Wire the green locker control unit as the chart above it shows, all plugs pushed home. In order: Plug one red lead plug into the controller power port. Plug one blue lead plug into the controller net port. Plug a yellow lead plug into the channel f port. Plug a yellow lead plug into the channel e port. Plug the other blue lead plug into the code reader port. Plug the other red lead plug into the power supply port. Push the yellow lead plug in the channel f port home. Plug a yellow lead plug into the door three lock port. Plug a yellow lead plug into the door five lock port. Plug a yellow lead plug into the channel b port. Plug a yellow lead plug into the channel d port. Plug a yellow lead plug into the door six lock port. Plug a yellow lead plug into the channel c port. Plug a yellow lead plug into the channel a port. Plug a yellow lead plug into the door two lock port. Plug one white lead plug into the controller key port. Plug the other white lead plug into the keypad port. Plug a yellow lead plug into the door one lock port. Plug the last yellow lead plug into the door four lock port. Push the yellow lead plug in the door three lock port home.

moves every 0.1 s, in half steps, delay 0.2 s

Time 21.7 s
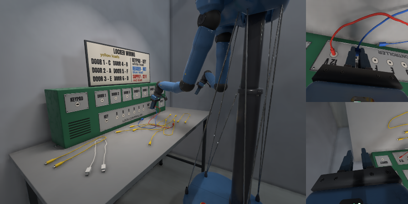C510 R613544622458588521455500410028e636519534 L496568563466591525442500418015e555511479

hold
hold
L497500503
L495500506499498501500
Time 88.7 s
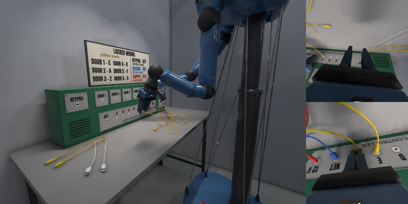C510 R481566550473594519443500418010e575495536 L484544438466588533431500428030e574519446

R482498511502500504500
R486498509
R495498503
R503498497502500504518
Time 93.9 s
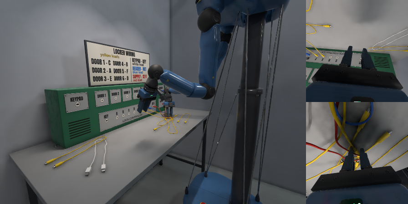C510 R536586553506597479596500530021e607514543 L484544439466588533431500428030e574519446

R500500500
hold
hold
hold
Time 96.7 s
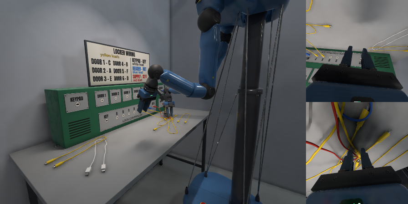C510 R536585553507598479596500530026e607514543 L484544439466588533431500428030e574519446

R495414503502502504500 L507530541501466474500
R502394507500506506500 L510536549499456467500
R519394530499520507500 L515538553497450468500
R536406559499536510500 L517536553494446471500
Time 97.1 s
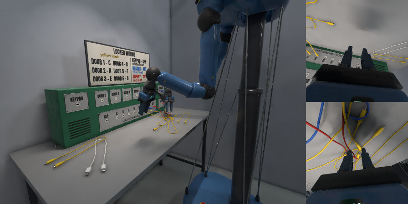C510 R534571554503598479596503528029e608514543 L485550445474593528448511415030e574519446

R553430582499552510500 L519534551490446475500
R566450591496562510500 L520532550488446481500
R574462592495566509500 L521530548486446485500
R578466587495568509500 L522528544485446490500
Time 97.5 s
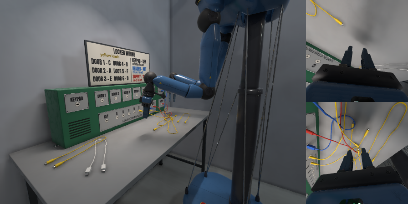C510 R545551570487597480599512491029e619517544 L489559458487598511494511401030e574519446

R580470582495570509500 L522524541484446494500
R581474577495570509500 L521522540482446500500
R581480572493568507500 L521522540482446505500
R579486570492568506500 L522520538482448511500
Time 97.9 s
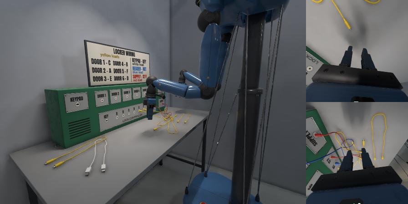C510 R560545587472595486584517448029e627518542 L493564467490599496530499405030e574519446

R579492567492568506500 L522520538485450516500
R582494564491570508500 L522520538487452521500
R583498560491570508500 L520520531489456522500
R584502559491568508500 L516522527493464523500
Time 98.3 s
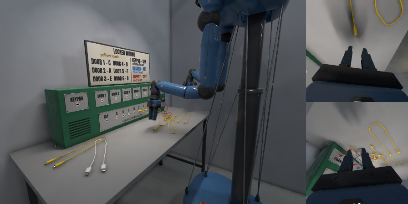C510 R577542602462592497546516412029e633519539 L498569475486597478565492424030e574519446

R587506556489568509500 L512528519495476517500
R587508553489566509500 L508530509498486509500
R581510545489562509500 L503518503
R573512535489554509500 L501506501501498501500
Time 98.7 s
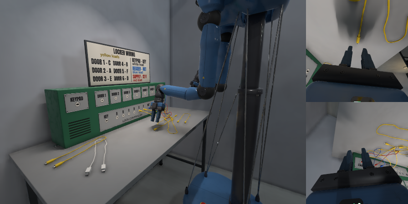C510 R598542616457589512489508401029e636519535 L501575481478592468582499443030e573519447

R560510526492542506500 L501502501
R545506519495532503500
R525504508496518502500
hold
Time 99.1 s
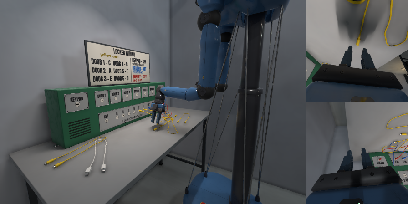C510 R611544622457588520457500410029e636519534 L501576481478592468582500443030e574519446

hold
R500500500
L500502500
L500516500
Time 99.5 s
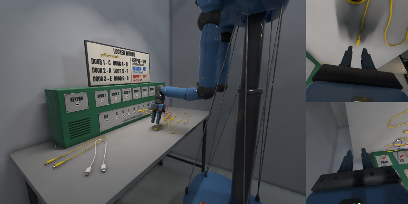C510 R612545622458588521455499411029e636519534 L501576481478592468582500443030e574519446

L500530500
L499538499
L500540497
L501532499
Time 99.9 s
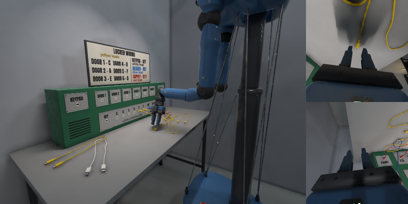C510 R612545622458588521455500411029e636519534 L501581481478592468582500443030e573519447

L503522500
L503512500
hold
hold
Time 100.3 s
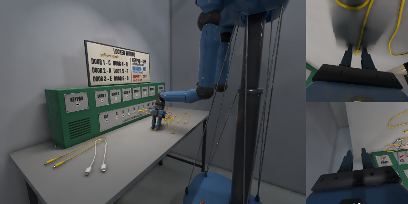C510 R612545622458588521455500411029e636519534 L502587481478592468582500443030e573519447

L500502500500500500470
hold
hold
hold
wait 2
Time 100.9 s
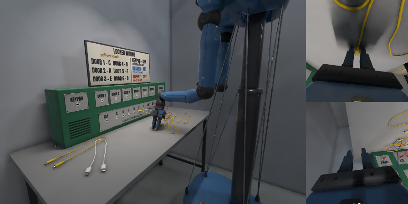C510 R613545622458588521455499411029e636519534 L502587481478592468582500443011e573519447

hold
hold
hold
hold
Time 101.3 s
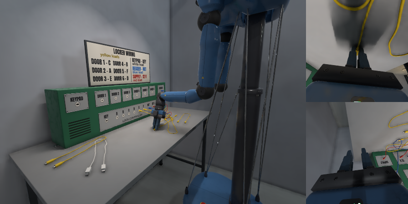C510 R612545622458588521455499411029e636519534 L502587481478592468582500443011e573519447

L496470502
L492436503499500501500
L492404503
L493384505499504499500
L484388515502526491500
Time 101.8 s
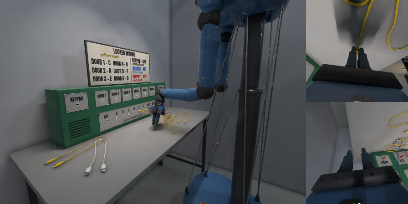C510 R612545622458588521455500411029e636519534 L500578481477592468582501443011e573519447

L469404529506548484500
L456430538507562483500
L449454540508568488500
L443466540508570494500
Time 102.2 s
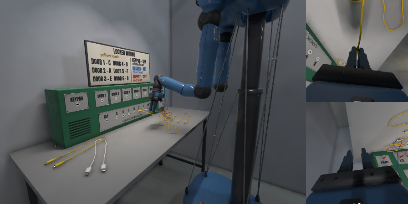C510 R613545622458588521455500411029e636519534 L494554487477595479560497420011e568519451

L443466540508572497500
L443464537507572501500
L440460535506572505500
L434456532505570510500
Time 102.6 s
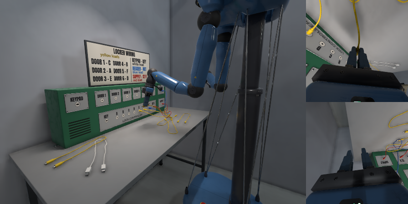C510 R612545622458588521455500411029e636519534 L483547495474597496516500401011e562518455

L431454533505568512500
L430456534502564515500
L431458533501556517500
L442470529501536511500
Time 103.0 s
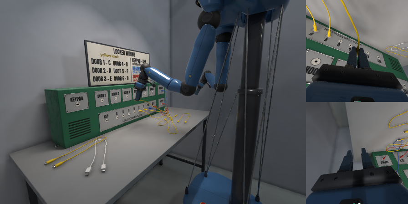C510 R612545622458588521455500411029e636519534 L468538502470594515464503407011e552515459

L459486525500516506500
L478494515
L492498506
hold
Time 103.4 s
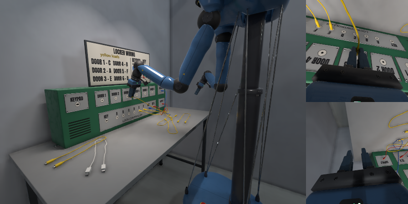C510 R612545622458588521455500411029e636519534 L457533509468592522443500418011e541511463

hold
hold
hold
hold
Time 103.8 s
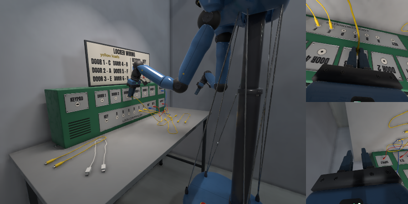C510 R612545622458588521455500411029e636519534 L456533509467592522443500418011e541511463

hold
hold
hold
hold
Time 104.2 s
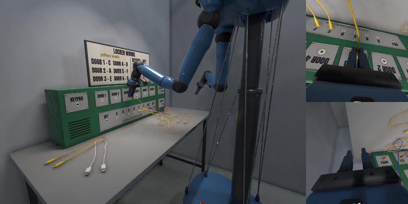C510 R612545622458588521455500411029e636519534 L456533509468592522443500418011e541511463

hold
hold
L500498500
hold
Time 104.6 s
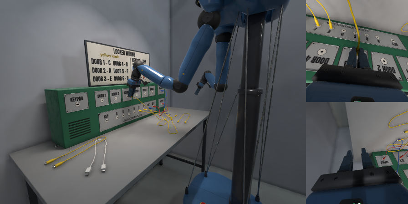C510 R612545622458588521455500411029e636519534 L457533509468592522443500418011e541511463

hold
hold
L499498501500502500500
L496498504
L495500506
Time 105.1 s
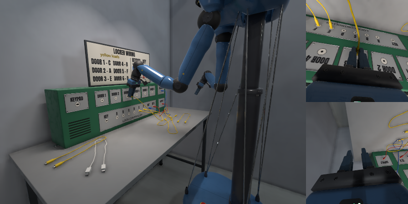C510 R612545622458588521455500411029e636519534 L456532509468592522443500418011e541511463

L492500506
L491498508
L491498508
L484498509
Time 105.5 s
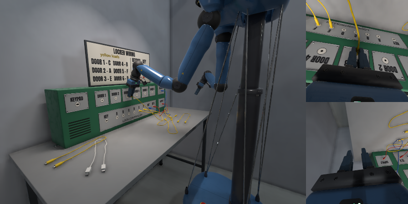C510 R612545622458588521455500411029e636519534 L455533510468592522443500418011e539510464

L481498512501500501500
L477498514
L474498517
L478498513
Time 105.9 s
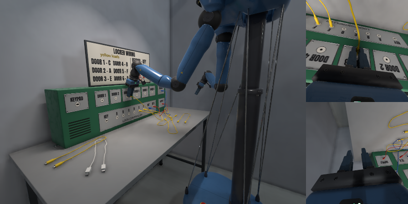C510 R613544622457588521455500411029e636519534 L454532511469593521443500418011e537509465

L482498511
L492498503
L501498499
L503498497
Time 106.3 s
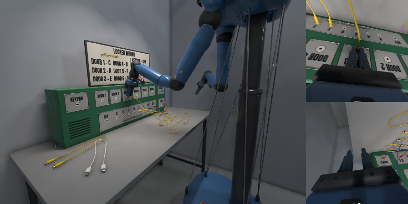C510 R613544622457588521455500411029e636519534 L453533512470593521443500418011e536508465

hold
hold
L501498499
L501498499500500500516
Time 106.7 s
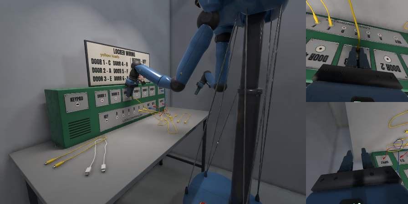C510 R612545623458588521455500411029e636519535 L453533512468592522443500418010e538509465

hold
hold
hold
hold
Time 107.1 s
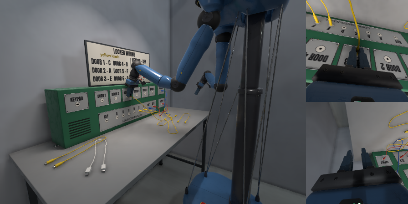C510 R612545623458588521455500411029e636519534 L453533512468592522443500418010e538509465

hold
hold
hold
R477478501507488501500 L510474495
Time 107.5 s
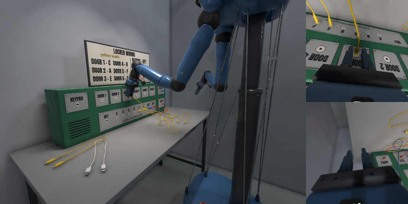C510 R612545622458588521455500411029e636519534 L454532511468592522443500418026e538509464

R453454499516474503500 L517452483
R431434490520462504500 L517458451500502500500
R414424480524454506500 L516480415500506497500
R403424470529446504500 L513508394500508497500
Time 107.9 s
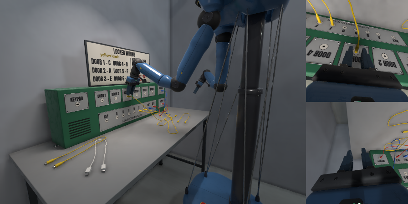C510 R605538622454586522467506406029e636519536 L456526509468592522442500418026e538510463

R398428458529440504500 L511532385500506497500
R398440450526436504500 L517542381501506499500
R399456445523436501500 L524540385500508500500
R402476442523434499500 L534540389501508501500
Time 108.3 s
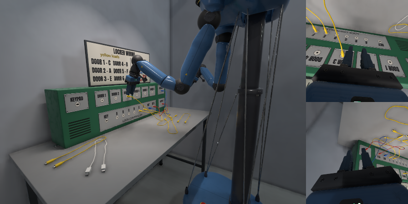C510 R587524616444581518502524403029e635519539 L459528488470593524439501421026e543513455

R404492436520434496500 L543538391503506503500
R405514432515434492500 L552536393503506503500
R408536432512434489500 L558534399503506505500
R415558430510436485500 L558528413505504507500
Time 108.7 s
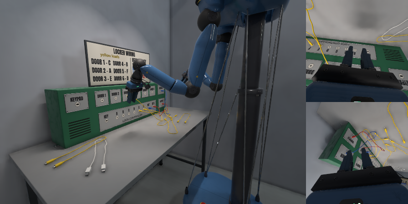C510 R565518603440580503548538421029e630518544 L466537463471592527434502424026e555517446

R425574428506438481500 L558522428505504507500
R438586429504442477500 L548516449502502507500
R450594429504446477500 L536510465502502504500
R460596424504446477500 L519504482
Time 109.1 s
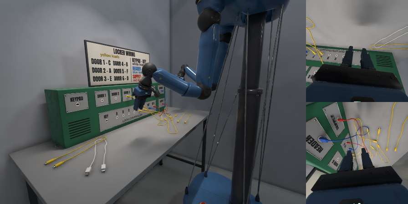C510 R546529587454587483583536457029e623517548 L479543443468589532431501427026e570519445

R470596420504444474500
R481594416504444474500
R488592417504446477500
R498586426504452480500 L500500500
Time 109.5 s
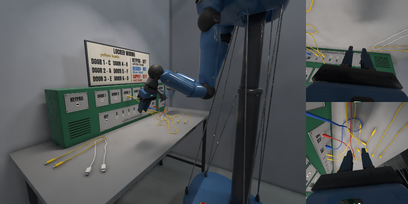C510 R536553568485594471599516502029e612515547 L484544439466588533431501428026e574519446

R503574439503460484500
R506558460501474490500
R506544481501486496500
R504526493501494499500
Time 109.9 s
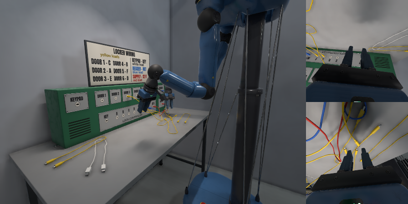C510 R536571553509596472593502536029e606513544 L484544438466588533431501428026e574519446

hold
R500500500
hold
hold
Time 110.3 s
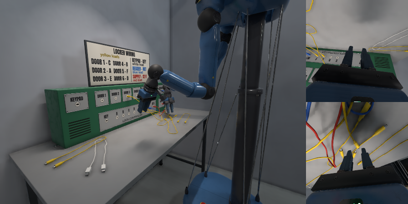C510 R536576551511596473592500540029e606513544 L484544439466588533431501428026e574519446

R499516499496498499500
R497536500491496495500
R497542500490496494500
R497540500490498496500
R500532500491498498500
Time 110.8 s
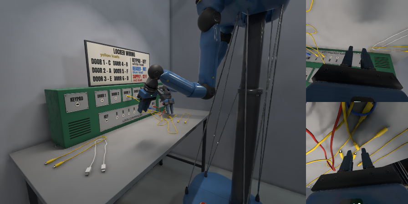C510 R536580551514595470591500541029e604512545 L484544438466588533431501428026e574519446

R504522498
R501510499
R501502499500500500500
hold
